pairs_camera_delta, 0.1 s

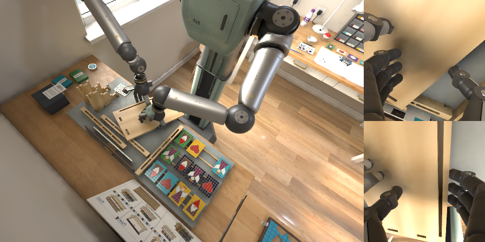R -206 -94 985, -2 69 73, -55 -62 56, 71, tips 0 -44 145, 23 44 147, 0 44 147, -23 44 147. L -158 7 931, -34 43 84, 84 54 6, 72, tips 0 47 145, 23 -43 146, 0 -43 147, -23 -43 146. Base. Camera 1742, 11 -50 -86

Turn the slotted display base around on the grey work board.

R: position x=+3 y=-2 z=-14 rotation rx=+1.7 ry=+1.7 rz=-0.8 grip=-16 thumb thumb_x=+0 thumb_y=+0 thumb_z=+0 index index_x=+0 index_y=-8 index_z=-1 middle middle_x=+0 middle_y=-8 middle_z=-1 ring ring_x=+0 ring_y=-8 ring_z=-1 | L: position x=-2 y=-8 z=-8 rotation rx=+2.2 ry=+1.0 rz=-0.9 grip=-15 thumb thumb_x=+0 thumb_y=-13 thumb_z=-1 index index_x=+0 index_y=+0 index_z=+0 middle middle_x=+0 middle_y=-1 middle_z=+0 ring ring_x=+0 ring_y=+0 ring_z=+0 | base forward=+0 left=+0 turn_left=+0.0
